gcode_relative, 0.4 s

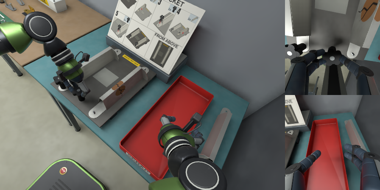R 494 -333 132, 74 -6 -67, -8 -100 0, 59, tips 0 -39 145, 12 38 146, -12 38 146. L 419 55 72, 0 -1 -100, -1 -100 1, 31, tips 0 24 145, 12 -27 147, -12 -22 146. Base. Camera 237 -289 568, 52 23 -82, 55 -83 12

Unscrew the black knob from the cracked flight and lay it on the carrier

T1 G91 G1 X0.0 Y0.0 Z0.0 A0.0 B0.0 C0.0 S59.5
T2 G91 G1 X1.0 Y2.5 Z-9.2 A-0.4 B0.0 C-1.0 S16.6
